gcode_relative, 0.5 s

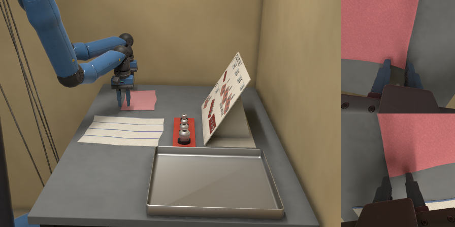R 455 60 36, 4 -2 -100, 92 -39 5, 28. L 559 308 36, 4 -2 -100, -92 39 -5, 28. Base. Camera -98 -1724 711, 37 85 -36, 92 -40 1

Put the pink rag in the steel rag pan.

T1 G91 G1 X-22.2 Y1.3 Z42.8 A-3.0 B-7.3 C-0.1 S27.8
T2 G91 G1 X-15.0 Y14.3 Z43.4 A-2.8 B-7.1 C0.2 S27.9
